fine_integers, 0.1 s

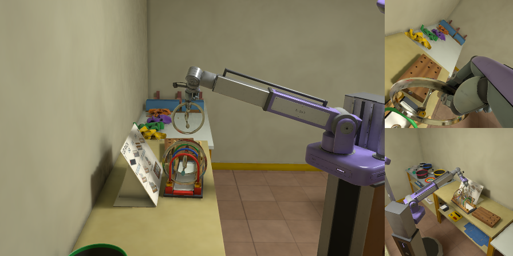R 550 -527 1217, -7 -14 -99, -44 -88 16, 0, tips 15 44 121, 24 57 122, 6 59 122, -8 29 64, -18 31 57. Base. Camera 1457 1038 1659, -49 -82 -29, -86 51 2
55024,-52697,121741,29085,-6923,-599,0,1477,4387,12145,2360,5666,12164,625,5886,12167,-820,2870,6419,-1759,3091,5696,0,0,0

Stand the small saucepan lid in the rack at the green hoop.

53621,-55334,119640,28632,-8074,-673,0,1790,6144,11294,2190,4921,11987,599,5152,11866,-821,2892,6335,-1690,3091,5763,15,1,-1
